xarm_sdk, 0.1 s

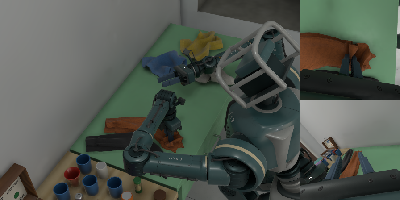R 488 -141 914, 65 76 -5, 71 -63 -31, 45. L 383 28 797, 0 0 -100, -88 47 0, 7. Base. Camera -221 1115 2174, 38 -62 -68, -89 -46 -8
right.set_servo_cartesian([487.6, -141.0, 913.6, -99.0, -71.5, -32.3])
right.set_gripper_position(348)
left.set_servo_cartesian([383.3, 28.4, 796.7, 179.9, -0.1, -117.8])
left.set_gripper_position(52)
base.move(0.0, 0.0, 0.0)

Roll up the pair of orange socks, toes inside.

right.set_servo_cartesian([484.7, -136.2, 911.6, -95.3, -55.9, -35.7])
left.set_servo_cartesian([383.4, 28.7, 794.7, 179.8, -0.1, -117.8])
left.set_gripper_position(48)
